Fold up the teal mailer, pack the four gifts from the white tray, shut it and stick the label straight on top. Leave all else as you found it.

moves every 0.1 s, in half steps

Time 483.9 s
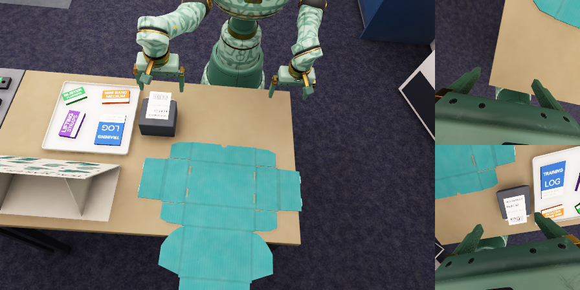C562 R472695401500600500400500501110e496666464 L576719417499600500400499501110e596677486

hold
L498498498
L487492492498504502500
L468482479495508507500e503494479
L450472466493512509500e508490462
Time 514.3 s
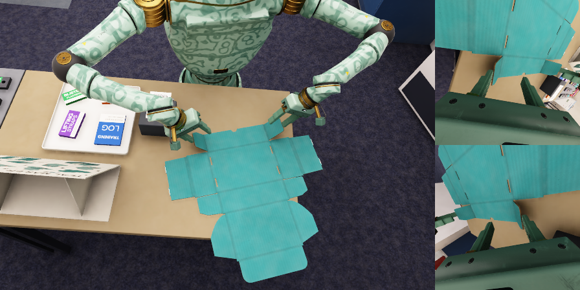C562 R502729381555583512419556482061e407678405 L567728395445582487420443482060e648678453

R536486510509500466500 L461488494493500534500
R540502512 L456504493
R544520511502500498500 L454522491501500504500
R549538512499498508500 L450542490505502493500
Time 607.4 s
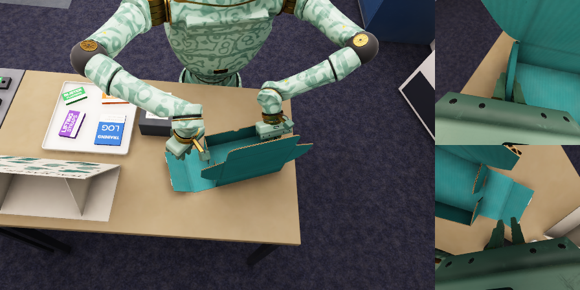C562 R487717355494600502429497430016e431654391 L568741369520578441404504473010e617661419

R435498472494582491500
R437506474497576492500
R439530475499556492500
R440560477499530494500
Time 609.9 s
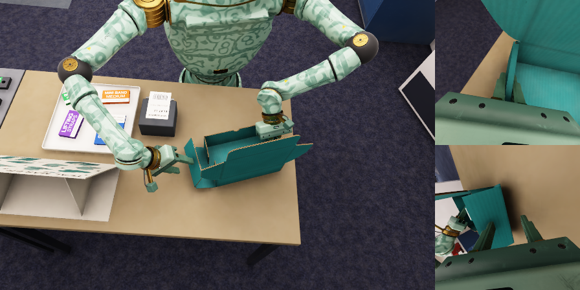C562 R491734355567572518431569481057e412679400 L568741369520578441404504473010e617661419

R566488518501498496511
R561492516
R561492516500500500494
R555490515498500502500
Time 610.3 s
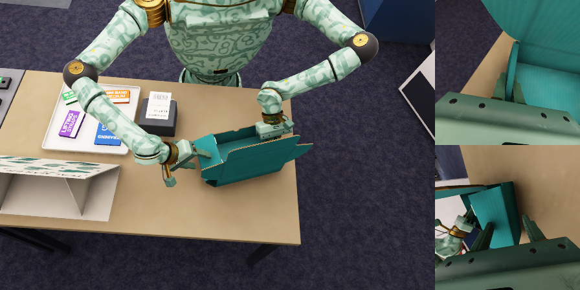C562 R505731358568571519432571481062e416679397 L568741369520578441404504473010e617661419

R547490513497500505486
R535490506489500508500
R527496502480502513500
R517506495472504527500e518454487
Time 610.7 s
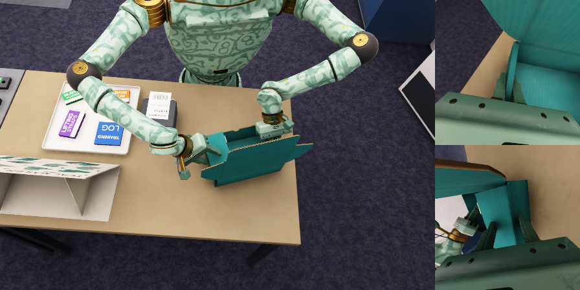C562 R513729360564576512428565476049e420675395 L568741369520578441404504473010e617661419

R511514490467506536489
R504516485464508538500
R506520485462510539500
R505526481461512537500
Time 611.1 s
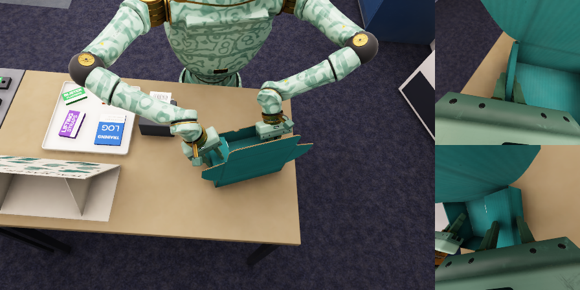C562 R514732358540591487412534467038e427664391 L568741369520578441404504473010e616661419

R503528479460514531490
R501528480457514525492
R503530481459514521500 L504518499
R501530482463512512500
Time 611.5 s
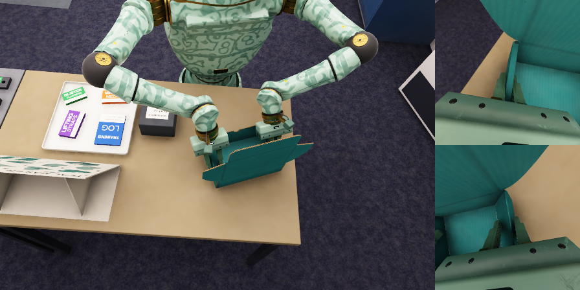C562 R514737354519588457405506470028e438661387 L568741369521578441404505472010e616661419

R500524486467510507500
R494514489477506506500
R489506492487502508484
R485500492491500510500
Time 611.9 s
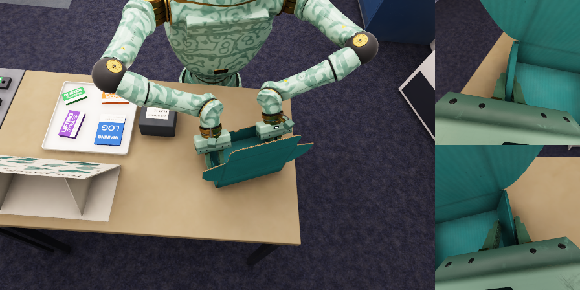C562 R513739352513580441404496474022e442663386 L568741369521578441404505472010e616661419

R489498494493498509500
R493498495
R493498495497502505491
R497498496
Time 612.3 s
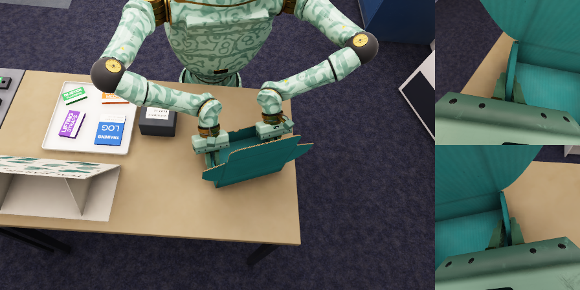C562 R512739352513579440404494472014e441663386 L568742369520578441404504473010e616661419

R504500497
hold
hold
R504500497499504506490
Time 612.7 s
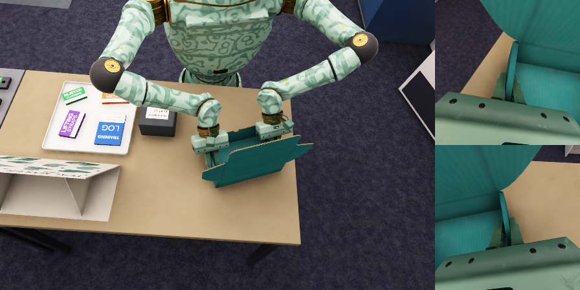C562 R512739352513579440404494472012e441663386 L568742369520578441404505473010e616661419

hold
R504504499497504507497
R504510499e530496495
R506514499e529498493
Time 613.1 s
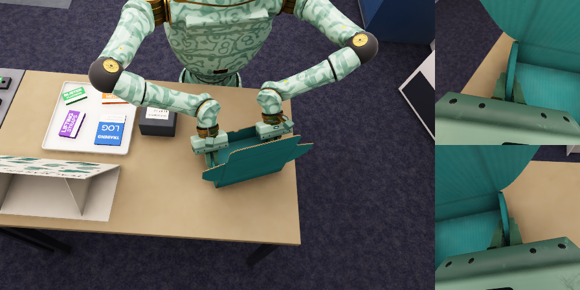C562 R512739352514579440404495471010e440663386 L568742369521578441404505473010e616661419

R506518499
R506524499497504507507
R506530499
R506530501501504506507
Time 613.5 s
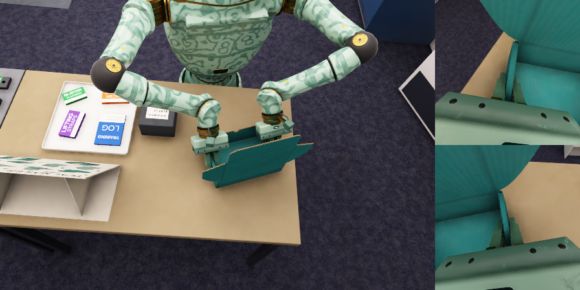C562 R512740352513578438404493472012e441664386 L568742369521578442404505472010e616661419

hold
R506518501501504504507
hold
hold
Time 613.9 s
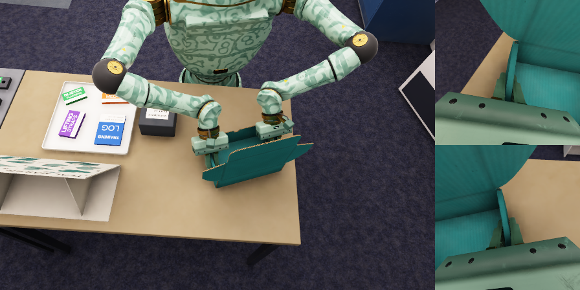C562 R512742352512578439404493473012e442664386 L568742369521578442404505472010e616661419

R506518501
R506522501
R506526501
R506528501
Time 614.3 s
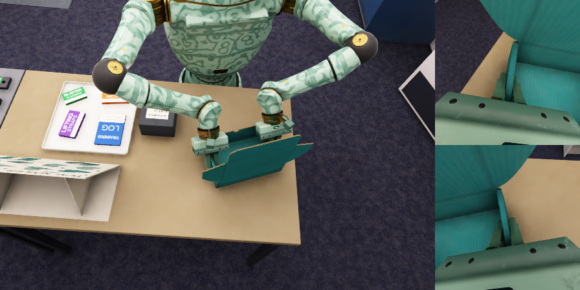C562 R512742352512578439404493473013e442664386 L568742369521578442404505472010e616661419

hold
hold
hold
R508526501496502503508
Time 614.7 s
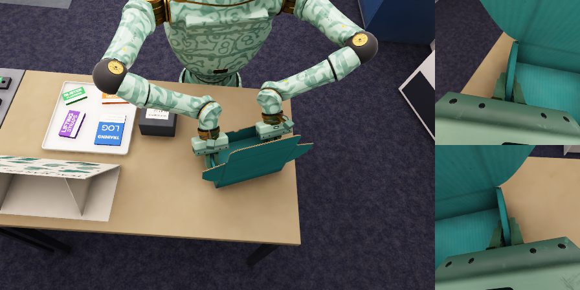C562 R512742352511579440404493473013e442664386 L568742369521578442404505472010e616661419

R508530501
hold
R506530499496502503508
R506530499
